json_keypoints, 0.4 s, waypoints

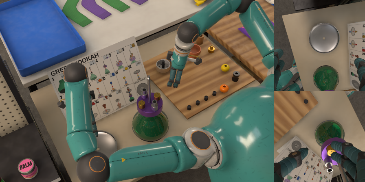R 395 44 271, 13 15 -98, -72 69 2, 42, tips 0 -30 146, 12 29 147, -12 29 147. L 453 404 274, 1 0 -100, 93 -36 1, 126, tips 0 75 145, 12 -74 147, -12 -74 147. Base. Camera -228 661 1231, 53 -37 -76, -63 -78 -5
{"right": {"points": [380.0, 25.2, 388.7, 417.6, 22.0, 270.7, 372.8, 65.1, 271.6], "thumb": [0.0, -30.2, 145.6], "index": [11.5, 29.1, 146.8], "middle": [-11.5, 29.1, 146.6]}, "left": {"points": [452.0, 404.1, 393.6, 521.0, 378.0, 274.0, 384.6, 430.3, 273.1], "thumb": [0.0, 75.1, 145.4], "index": [11.5, -74.0, 146.6], "middle": [-11.5, -74.0, 146.6]}, "base": [0.0, 0.0, 0.000]}

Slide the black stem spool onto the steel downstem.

{"right": {"points": [411.1, -132.7, 348.7, 453.1, -117.6, 233.0, 398.4, -88.1, 233.7], "thumb": [0.0, -30.8, 146.0], "index": [11.5, 29.4, 146.7], "middle": [-11.5, 29.3, 146.5]}, "left": {"points": [452.0, 404.1, 393.5, 520.9, 378.2, 273.9, 384.5, 430.5, 273.2]}, "base": [0.0, 0.1, 0.000]}
